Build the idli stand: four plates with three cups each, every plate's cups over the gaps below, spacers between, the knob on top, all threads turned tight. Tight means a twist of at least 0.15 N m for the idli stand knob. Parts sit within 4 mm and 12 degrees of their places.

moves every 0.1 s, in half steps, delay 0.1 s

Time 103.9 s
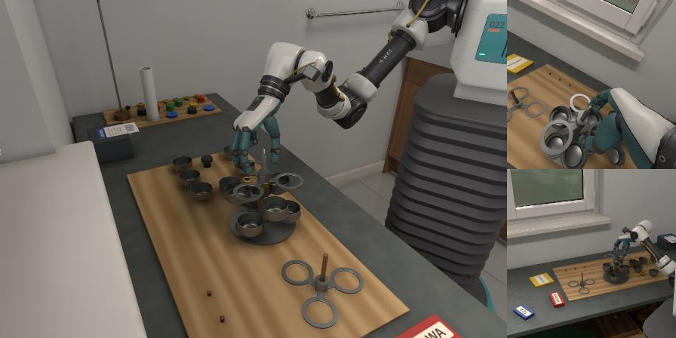C532 R502595407513596474416496446060t515510624i523585625m506584625r490541560l478540554e563594482

R461512588515510506500r500500502l500500503
R465522594520512507500r500500502l501500502
R475532594521514508500
R485540594521514508500r500500502l501500501
R499548594517510508500
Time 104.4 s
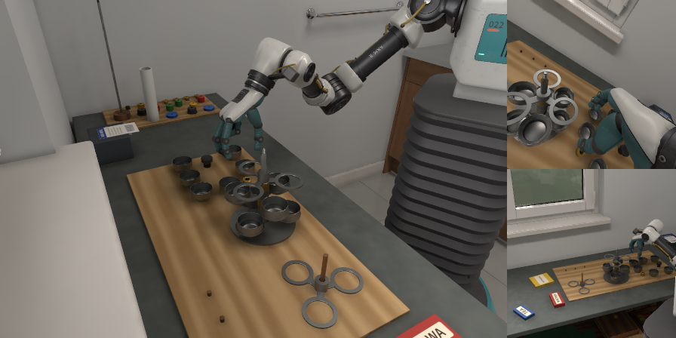C532 R492600430505599487411499454064t515507624i524587626m506586625r490541565l479540558e558591501

R509552592515508506500
R516550582512506504500
R518546566507504500500
R512536547504502501500
R506526532
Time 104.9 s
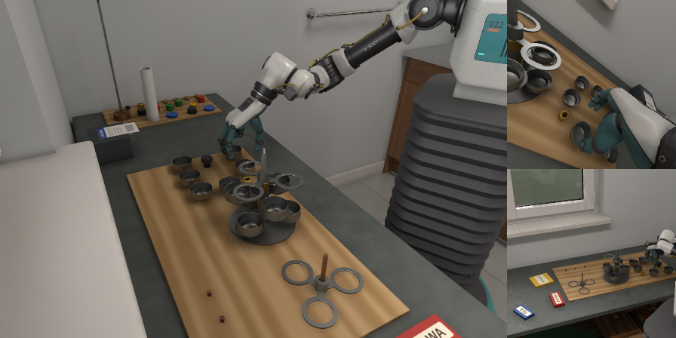C532 R493614453500600499408500461064t515507624i524587626m506586625r490541566l479540559e559584530

R502512514
R502502504
hold
hold
R501514498
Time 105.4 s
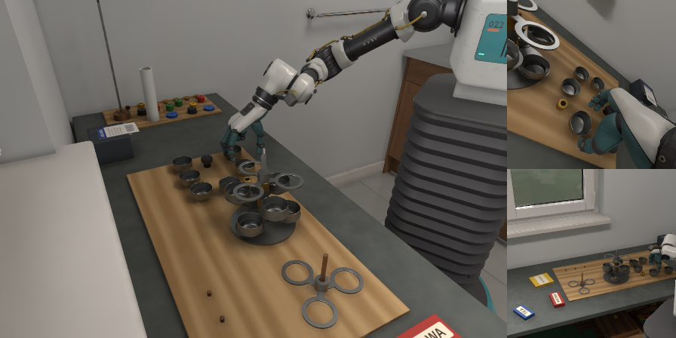C532 R493618457500600500408500461064t515507624i524587626m506586625r490541566l479540559e559579536

R500532497
R500538497
R501530498
R501516498
hold
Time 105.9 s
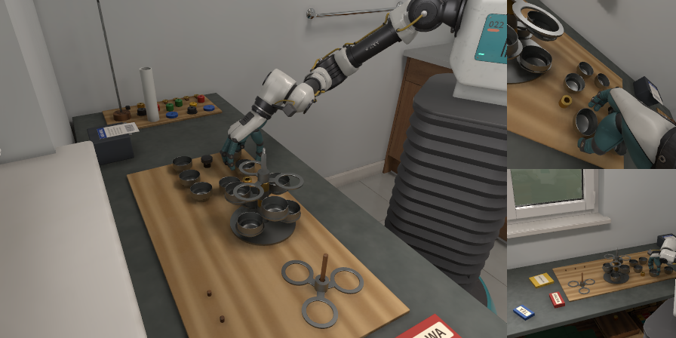C532 R493626457500600500408500461064t515507624i524587626m506586625r490541566l479540559e563586533

R503498500500502500500
hold
hold
Rt500507500i500495500m500495500
Ri500490500
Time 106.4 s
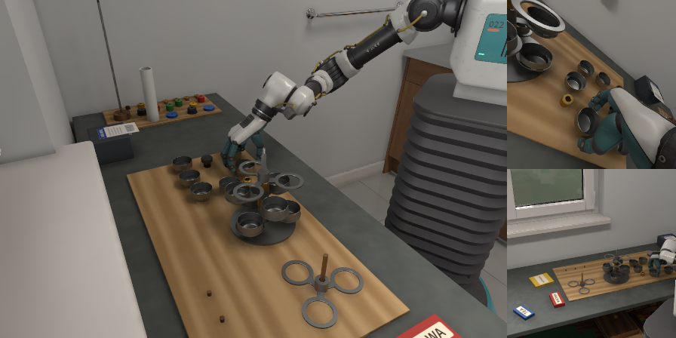C532 R493626457500600500408500462064t515507624i524587626m506586625r490541566l479540559e563587532

Ri500495500m500495500
Rt500504500i500495500m500495500
Rt500499500i500499500m500498500
Rt501512499i500493499m500495499r500500498l500500499
Rt502526495i499487498m500490497r500500497l500500497
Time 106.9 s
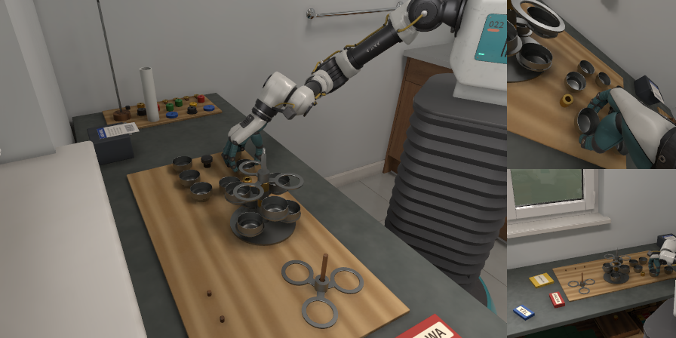C532 R493626457500600500408500462051t515513624i524579626m506579625r490541566l479540559e563587532

Rt503533492i498483497m500486496
R500492500t502528494i498485497m500489497r500500497l501500497
R501478498t502525495m500489498r500500497
R502462494t502520496i499487498m500491498l501501498
R503444482t502516498i499490499m500494499r500500497l500500498
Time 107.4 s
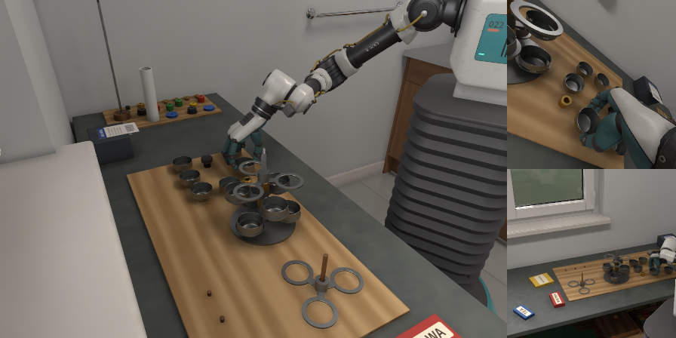C532 R493624457500600500408500462046t514516624i524578625m506577625r490540562l479540555e562586532

R504428468t501511498i499492499m500496499l500500498
R506418452t501508499i499494499m500498500r500501497l500500498
R507414438500498500500t501507499l500501498
R508416426
R508424419t501511499i499493499m500496499r500501499l500501499
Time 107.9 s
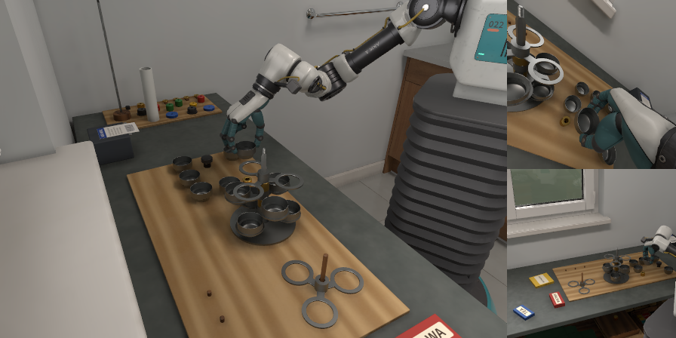C532 R494605445500600500408500461048t515515624i524578625m506578625r490541558l479541552e559588519

R512436411t501513498i499492499r500501499
R514448405t501514498i499491499m500495499
R517468410r499501499
R518488423
R516502442
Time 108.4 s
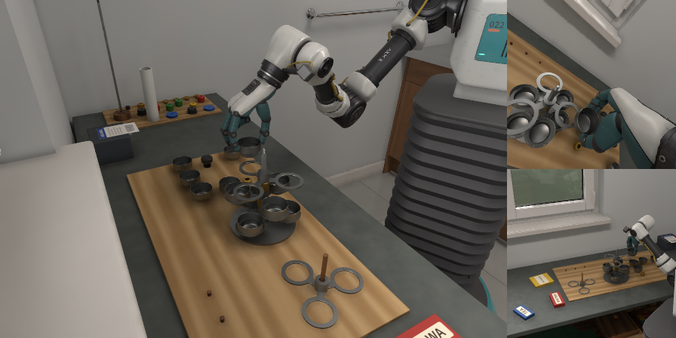C532 R497593422501600500408501461047t515515624i524578625m506577625r490542557l478541551e563593479

R512506461
R507504480
hold
hold
hold
R502506501
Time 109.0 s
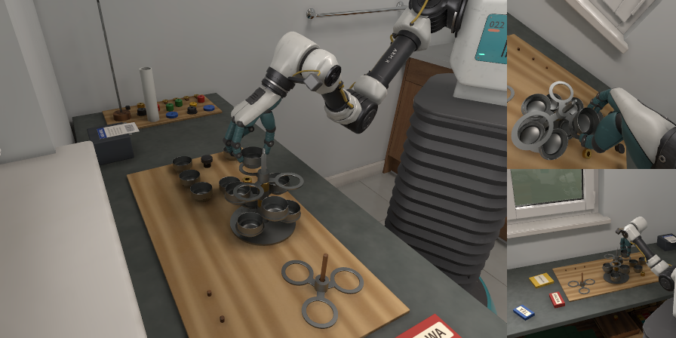C532 R498594415500600500408500461047t515515624i524578625m506577625r489543557l478541551e568592469

R503516502
R502518501
R500514500
R500510497
R501508498
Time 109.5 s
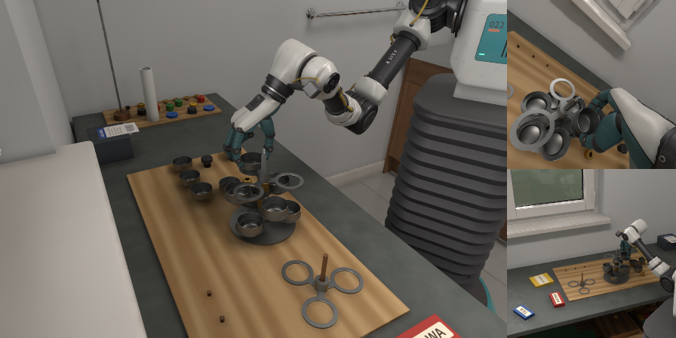C532 R498598415500600500408500461047t515515624i524578625m506577625r489543557l478541551e569594470

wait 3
Rt500506500i500496500m500498500
Rt500501500i500499500m500499500
R503494500t500498500i500502500m500502500
R503490500t500496500i500504500m500504500
R503482500t500492500i500508500m500509500r500499502l500499502
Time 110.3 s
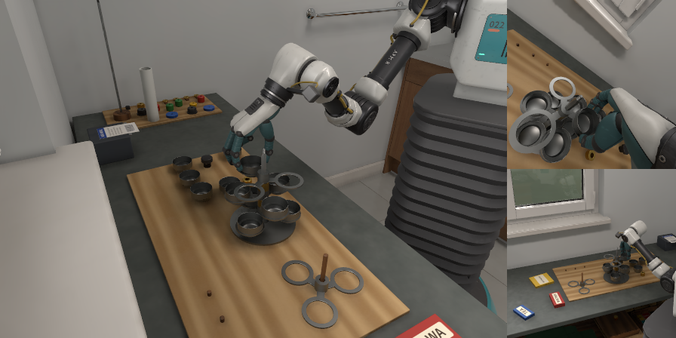C532 R498599415500600500408500461050t515514624i524579625m506578625r489543557l478541551e569594470

R500476503r500499504l500499504
R496478509500496500500t500496500l500499503
R490486517500488500500r501497504l501499505
R482496527500478500500r501498504
R480504533500470500500l501499504
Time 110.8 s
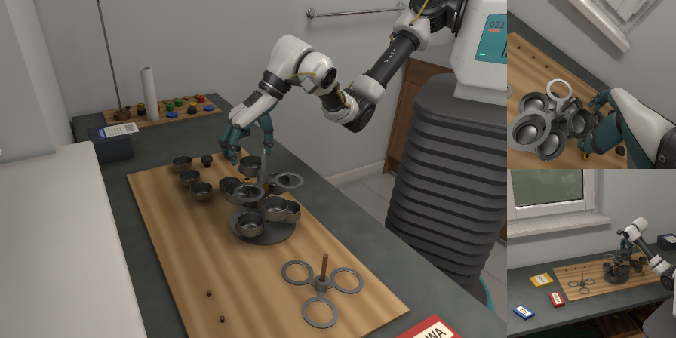C532 R496596416500600500410500457065t515506624i524587625m506587625r490541561l478540556e566592472

R479512534499466502500r500500502l500500502
R479518534497466500500r500500502l500500501
R480522533497464500500
R482526531497464500500r500501501
R483532530499464502500
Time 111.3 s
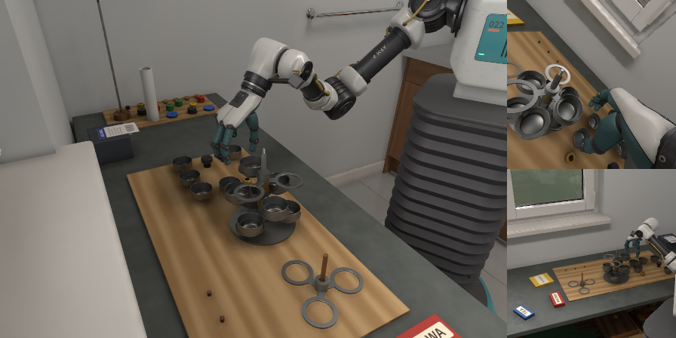C532 R490600425500600500426500433066t515506624i524587625m506587625r491539565l479539559e558590491

R484534528499464502500
R485534526500464500500
R488534523500466500500
R490536517500466500500
R492538514500468500500
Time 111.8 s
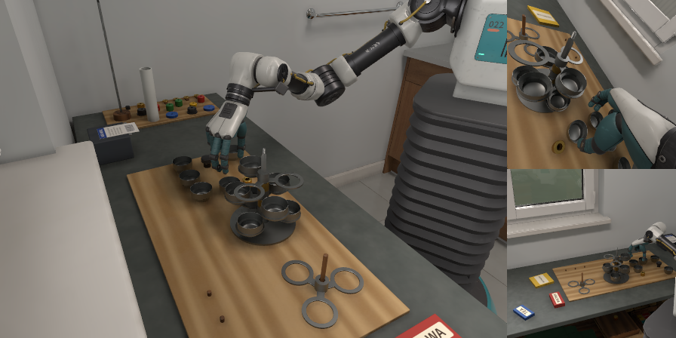C532 R485610432500600499452499412066t515506624i524587625m506587625r491540566l479539559e553586504

R494530511502476501500
R498524509502484501500
R502512504
hold
hold
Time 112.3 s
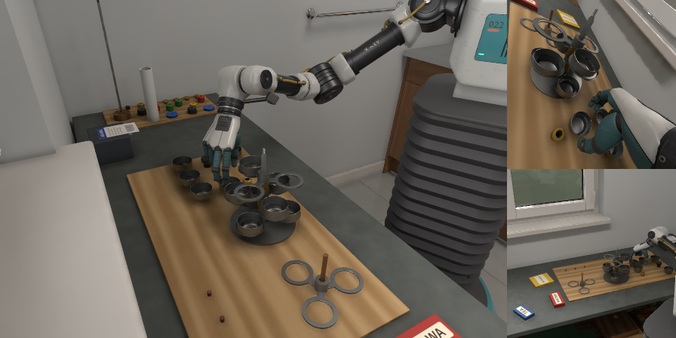C532 R484618434500600500470500405066t515506624i524587625m506587625r491540566l479539559e552585504

hold
R502514501500498500500
R502530501
R503536500
R503530500
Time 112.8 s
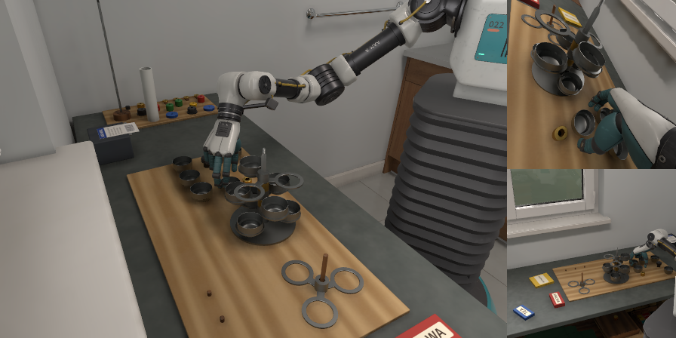C532 R483623434500600500471500404066t515506624i524587625m506587625r491540566l479539559e553585503

R503516500
hold
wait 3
Rt500510500i500490500m500495500
hold
Rt500505500i500495500m500495500
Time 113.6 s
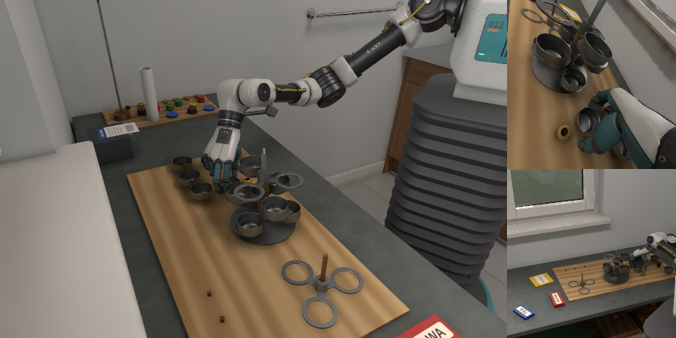C532 R483626434500600500471500404062t515508624i524585625m506586625r491540566l479539559e554587502

Rt500499500m500495500
Rm501495500
Rt501506500i499496500m500498500
Rt502521497i499489499m500493498r499500498l500500498
Rt503533492i498483497m500487496r500500497l501500497
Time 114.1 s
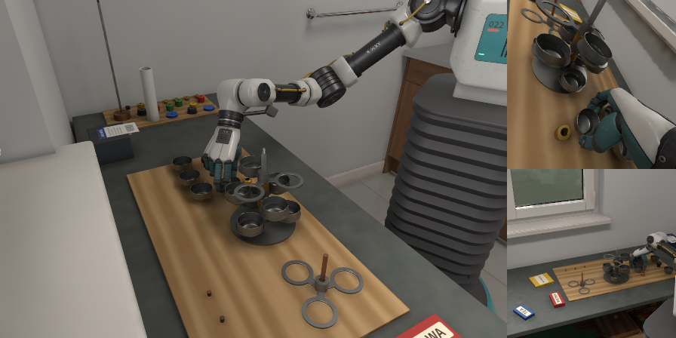C532 R483626434500600500471500404051t515513624i524579626m506578625r491540566l479539559e554587502

R503488500t503532492i499482497m500486496r500500497
R501472498t502528494r500500497l501501497
R497452490500498500500t502522496i499485498m500489498r500500497
R491438478498494499500t501517497i498489498m500493499r500500497l500500498
R487428460498490499500t502512498i498492499m500495499r500500497l500500498
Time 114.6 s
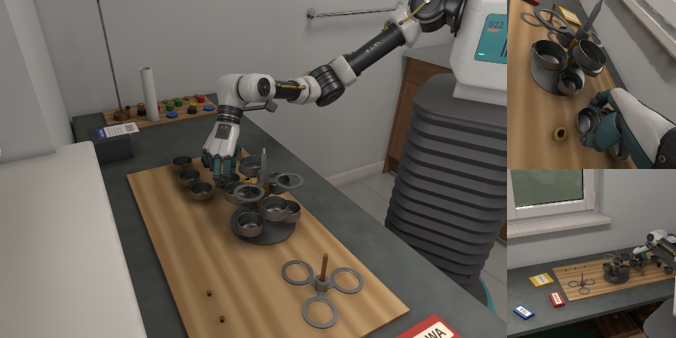C532 R483622434500600500471500404047t514516624i525578626m506577625r490540561l479540555e553585502

R486422445500484500500t501509499i499493499m500497499l500500498
R492420434501478498500t501507499i499494499m500498499r500501498l500501498
R498422429501474498500t501506500i499495500m500498500
R509428424502472501500t501508499i499494499m500497500r499502499
R524436421500470503500t502512499i499493499m500496500
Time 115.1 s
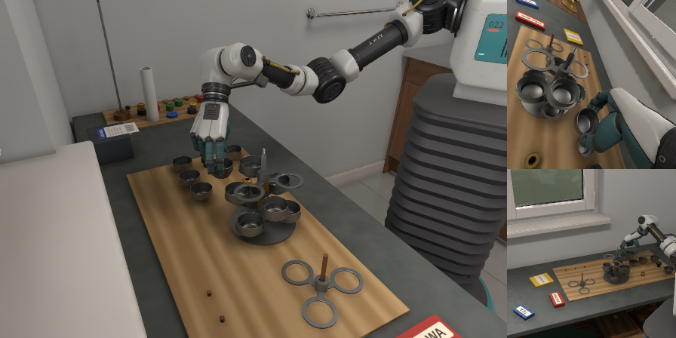C532 R480603419502600500487500401049t514514624i524578626m506578625r491541558l479541552e548573479

R539450422500470503500t502514498i499492499m500495499r499501499l500501499
R549466424500470503500r500501499
R555484434500474503500t501513498
R554496445499480502500t501512499r500501499
R547502458497486500500t501511499m500496499
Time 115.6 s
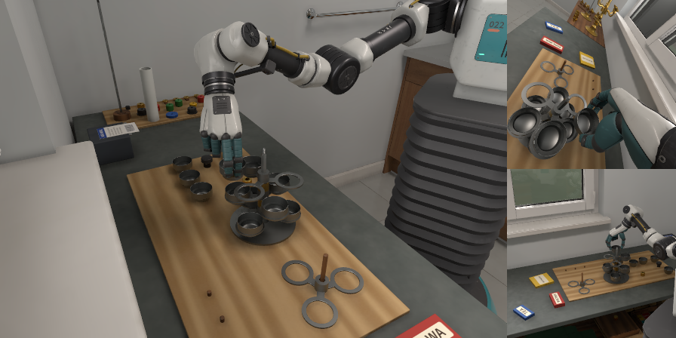C532 R489593399500600501514501401048t515515624i524578626m506577625r490542557l478542551e550562460

R536504469498490499500i499493499
R523502482500494500500t501511499m500497499
R510498493
Rt501510499
Rt501511498
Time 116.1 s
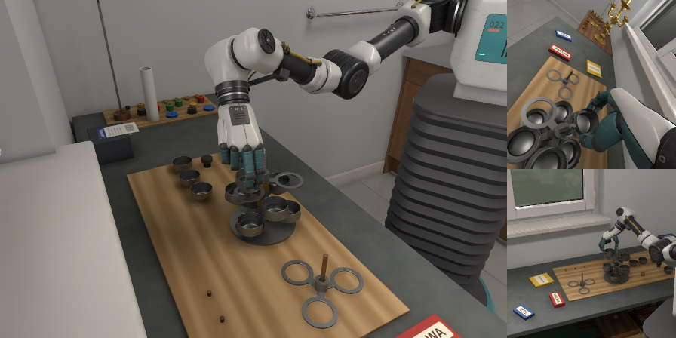C532 R496594391500600500522500402048t515514624i524578625m506577625r490543556l478542551e553563456

Rt501512498m500496499
hold
Rt501513499i499492499
R506496502m500495499
hold
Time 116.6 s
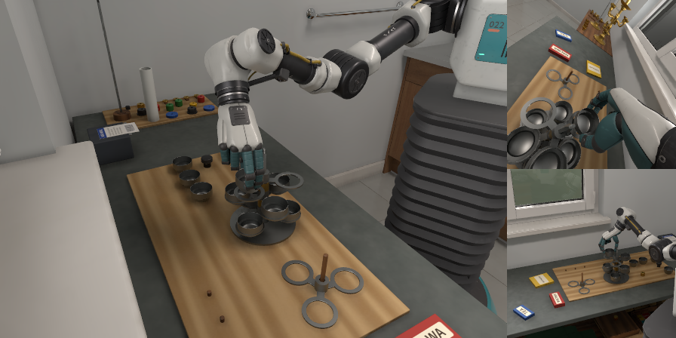C532 R496594391500600500522500402048t515515624i524578625m506577625r490543556l478542551e553563456

hold
hold
R504506501
R504518501t500511498m500496499
R504524501i499493499
R504520501t500511499
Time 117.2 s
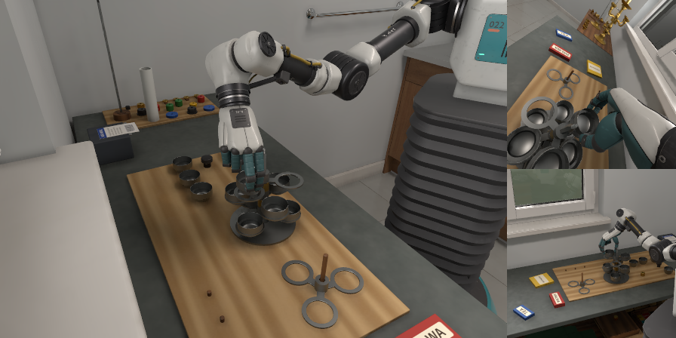C532 R497596391500600500522500402048t515515624i524578625m506577625r490543556l478542551e554564456

R504512501t502512499i499492499
Rt503514499m500495499
R504494501i499491499
hold
Rt501513498
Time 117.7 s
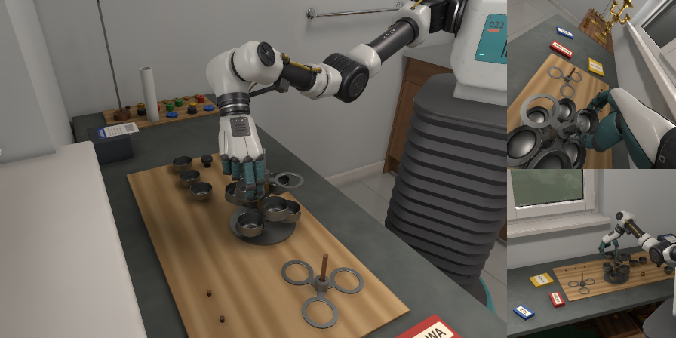C532 R497600391500600500522500402048t514515624i524578625m506577625r490543556l478542551e554565456

hold
Rt501508499i500495499m500497499
Rt500502500i500499500m500499500
R504494501t500499500i500502500m500502500
R504492501t500497500i500504500m500504500
R504488501t500494500i500507500m500507500r500500501l500500501
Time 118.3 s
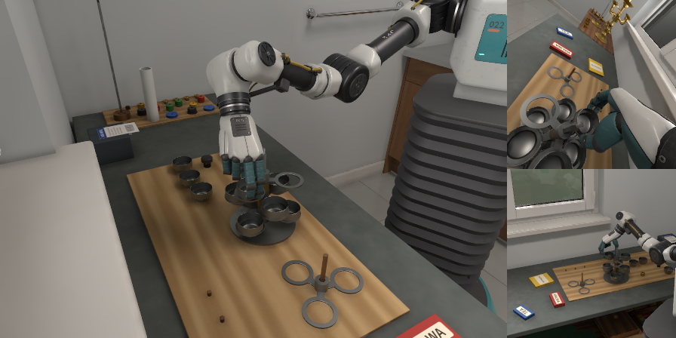C532 R497599391500600500522500402050t514514624i524579625m506578625r490543556l478542551e554566456

R502478501t501492500i500507500m500508500r500497503l501498503
R500472507t501495500m500505500r500498506l500499503
R494472521500498500500r500499504l500498505
R486476539r500500503
R475476564500494500500r500500502l500500503
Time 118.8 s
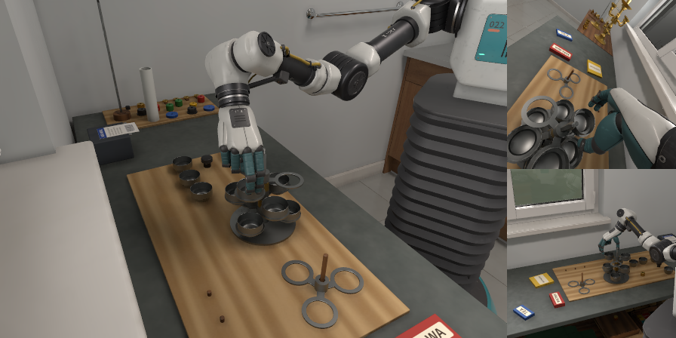C532 R496595393500600500523500403065t515507624i524587625m506587625r490541561l478540555e553564457

R469478582500490503500r500500502l501500502
R465484596499488504500r500500502
R466492602499488504500r500500502l501500501
R470502607498486506500r500500502l500500501
R478510606498486506500
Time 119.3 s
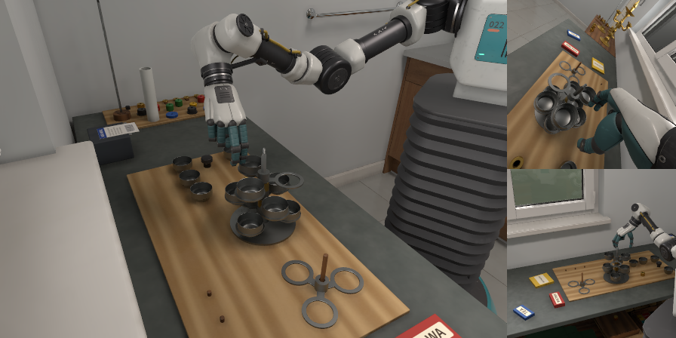C532 R487591414497600500530501405066t515506624i524587625m506587625r490541564l479539558e546564471

R484520608498486506500
R491526606497486508500
R496534605497488508500
R500540603495488506500
R504546601495488506500
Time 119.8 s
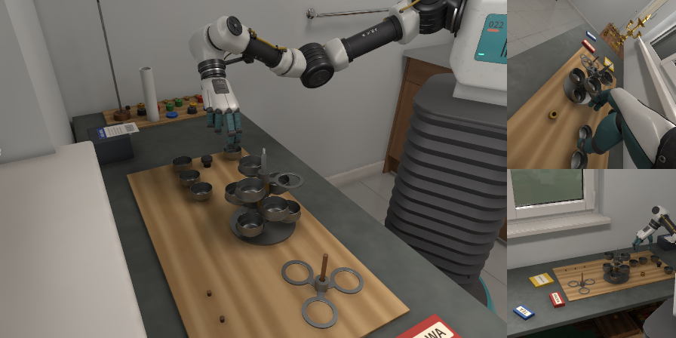C532 R482598442491599496542501409066t515506624i524587625m506587625r490541565l478539559e542569497

R510548597495488506500
R514548595495490506500
R514548591496490505500
R513544582498492503500
R510538567498494503500
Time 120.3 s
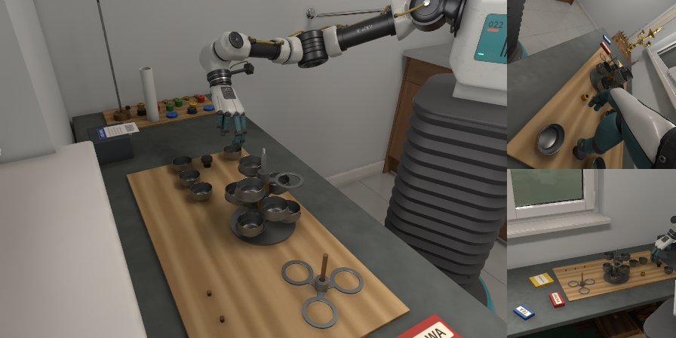C532 R483611467485599491551500414066t515506624i524587625m506587625r490541565l478539559e545563527

R505526554
R502516534499498502500
R502506517
hold
hold
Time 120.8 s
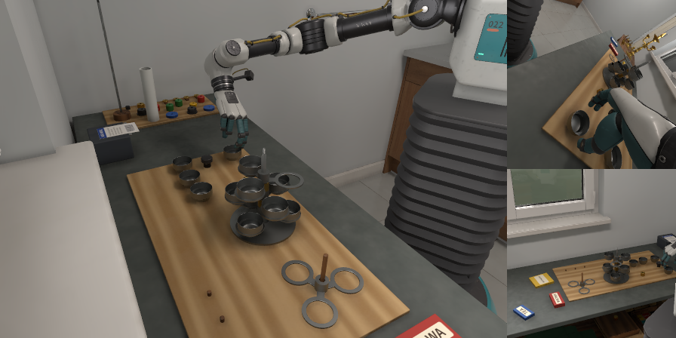C532 R484619479484598489554499416066t515506624i524587625m506587625r490541565l478539559e547557536

R504512501
R504530501
R504536501501500498500
R502528501
R503516500502500501500
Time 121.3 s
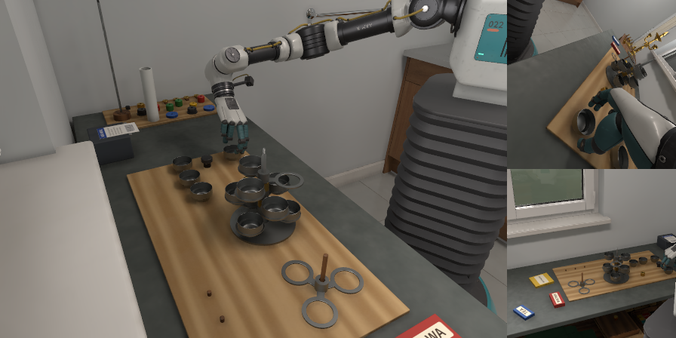C532 R484624479484598489554499416066t515506624i524587625m506587625r490541565l478539559e547562534

hold
R504496501
hold
Rt500506500i500494500m500495500
Rt500510500i500490500
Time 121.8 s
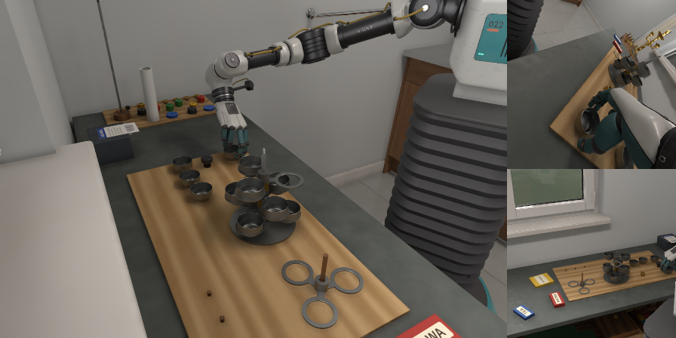C532 R484627479484598490554500416065t515506624i524587625m506586625r490541565l478539559e548564532

Rt500505500i500495500m500495500
Rt500504500i500495500m500495500
Rt500503500
Rt500505500m500498500
Rt501519497i499491499m500493499r500500498l501500498
Rt503532492i498485497m500487496r500500497
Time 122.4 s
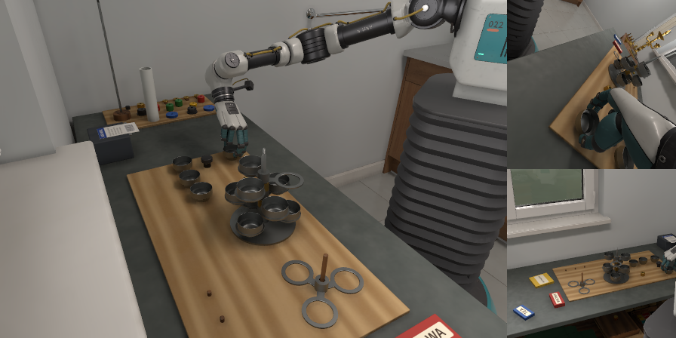C532 R484627479484598490554500416051t515513625i524578626m506579625r490541565l478539559e548564532

R504494501i498484497m500486496l501500497
R503484500t502527494i498483497m500485497r500500497
R504474495t501522496i499486498m500488498r500500497l500500498
R508466483t501518497i499489499m500491499l500500498
R513462470t501514498i499491499m500493499r500500497l500501498
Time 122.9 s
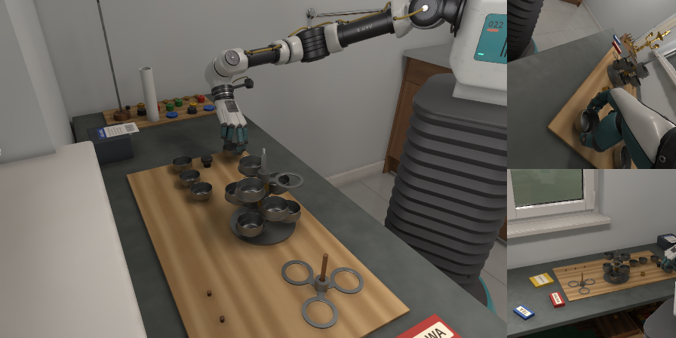C532 R484624479484598490554500416047t515516624i524578625m506578625r490540561l479540556e547562533

R520450450503500500500t501510499i499493499m500495499l500501498
R527440438t500507499i499495499m500496499r500501497l500501498
R534434428502500501500t500506499m500497499
R539434424502500501500r500502499
R544436421502500501500t501512499i499494500m500496499
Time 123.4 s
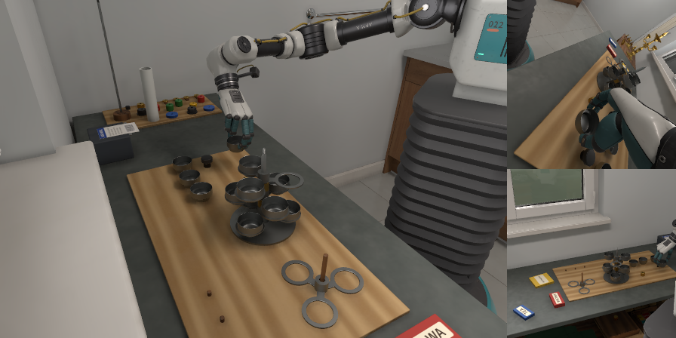C532 R489612466484598492554502416049t515514624i524578625m506578625r490541557l478541552e546560533

R546440419t501517498i499492499m500494499
R544444418t502519497i499491499m500492498r499501499l500501499
R545446416499502502500t501518497
R546452415t501516498m500493499
R548458413497500500500t501514498i499492499m500494499r500500499
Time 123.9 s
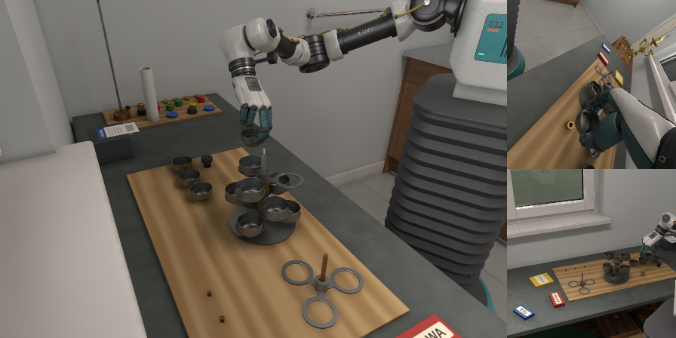C532 R500597444483598492554503416048t515515624i524578626m506578625r490543557l478542552e546569521

R547468410t501513498
R548476409t501512499i499493499
R548490406498500499500m500495499
R542500407t501511499
R534510418497498500500i500494499
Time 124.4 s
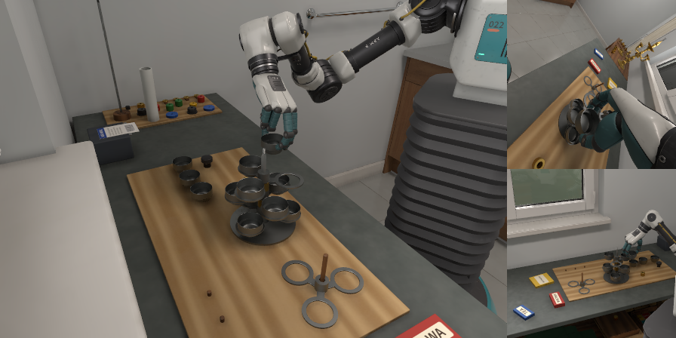C532 R512590420483598491554501416048t515515625i524577626m506578625r490543556l478542551e550582493

R527514430497498500500
R518512449
R513506462
R507502480
hold
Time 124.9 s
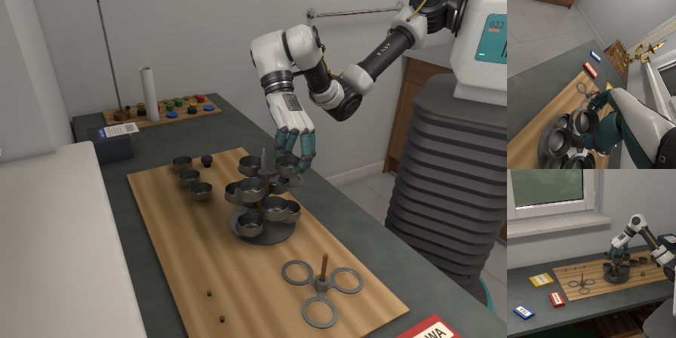C532 R518594403484598490554500416048t515514625i524578625m506578625r490543556l478542551e558586474

hold
hold
R506508502
R508518503
R508524503
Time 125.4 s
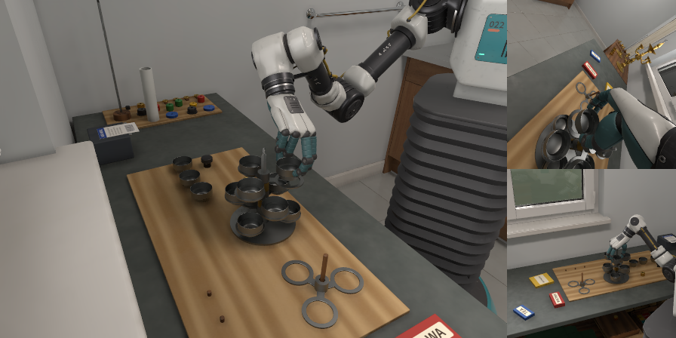C532 R518595402484598490554500416048t515514625i524578625m506578625r490543556l478542551e559586473

R505522504
R504512501
R503502500
hold
hold
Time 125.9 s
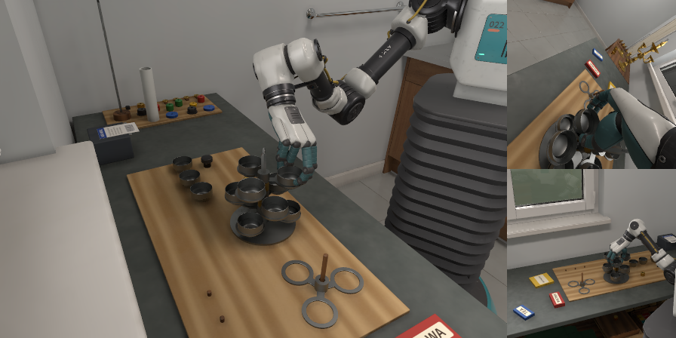C532 R518600402484598490554500416048t515514625i524578625m506578625r490543556l478542551e560588475

Rt500509499i499495500m500496499
R503494500t500503500i500498500m500499500
R503492500t500499500i500501500m500501500
R504490501t500497500i500503500m500503500
R503482502t500495500i500505500m500505500
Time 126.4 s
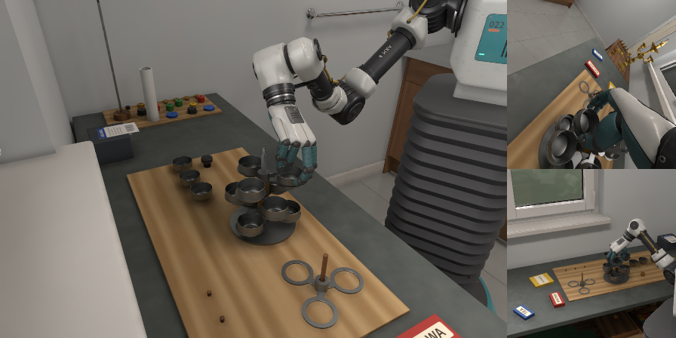C532 R519599402484598490554500416051t515513625i525579626m506579625r490543556l478542551e560588474

R505472504501500498500t500492500i500508500m500508500r500498504l501498502
R515472514501502498500t500495500m500506500r500499504l500499503
R528478529502504497500i499503500m500503500r500498507l501498506
R535492554505510494500
R535504574506514489500r500500503l500500503
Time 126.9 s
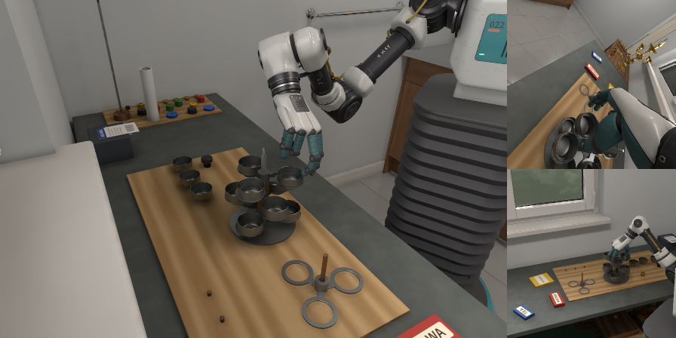C532 R522594407486599491553500415065t515506625i524587626m506587625r490541562l478540556e559588477

R524522588506520485500r500500502l500500502
R512536594508524483500r500500502
R493546590509526482500
R474552581507528480500r500500501l501500501
R451554568507530480500r500500501
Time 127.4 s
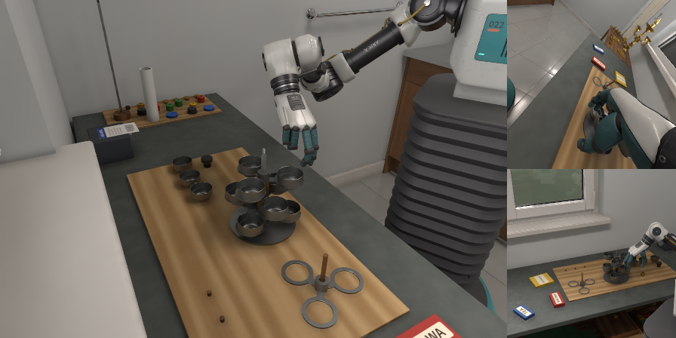C532 R525603430498600500534500406066t515506625i524586626m506587625r490540565l478539559e554586511

R432552557506528482500
R416544542503526482500
R410538530502522484500
R416530515502518487500
R430522503500514490500
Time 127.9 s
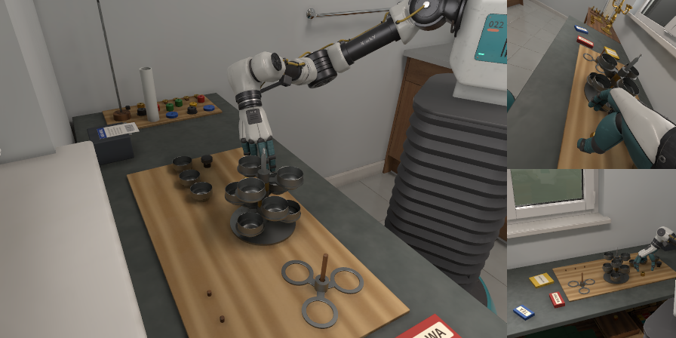C532 R505616442516599502511500401066t515506625i524586626m506587625r490540566l479539560e551578520

R449516494500508493500
R466512492501504496500
R485504494
hold
R503496500
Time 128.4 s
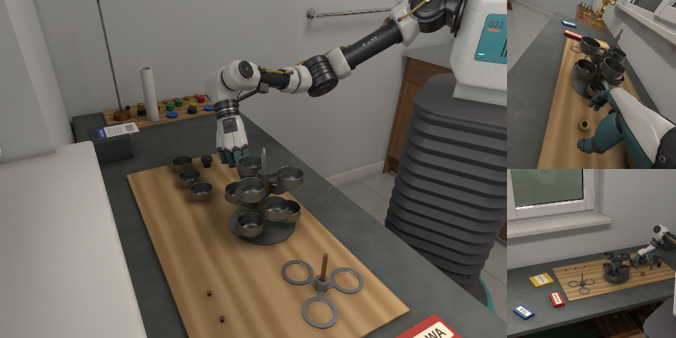C532 R494620441522598501505500400066t515506625i524586626m506587625r490540566l479539560e549579505

hold
hold
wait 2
R504504501t500511500i500489500m500488500
R504512501
R504516501t500510500i500490500m500493500
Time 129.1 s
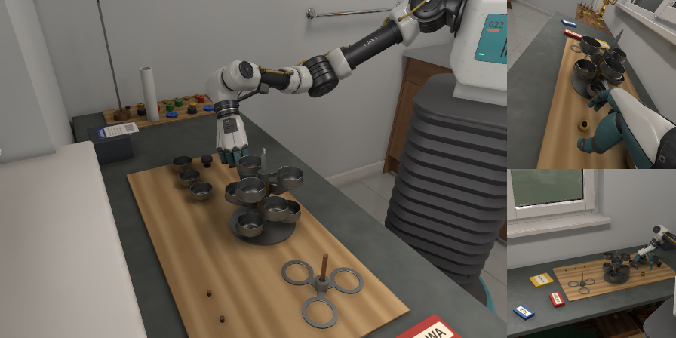C532 R495621441521598501505500400061t515508625i524584626m506584625r490540566l479539560e549580505

R503516500t500503500m500496500
R503516500t500503500
R503516500t500505499i500497499m500496499r500500499
R503516500t500502500i500500499m501500500r500499500
R503514500i500501500r500499500
